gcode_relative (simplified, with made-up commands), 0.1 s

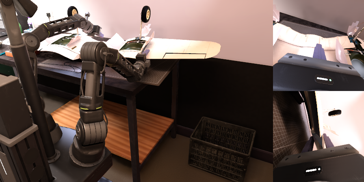R 702 -102 737, 97 23 7, -8 4 100, 40. L 746 283 802, 82 10 -56, 12 -99 0, 0. Camera -498 -796 1249, 73 48 -48, 53 -85 -5

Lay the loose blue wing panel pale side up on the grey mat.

T1 G91 G1 X-0.8 Y1.6 Z-0.1 A0.0 B0.0 C0.0 S29.9
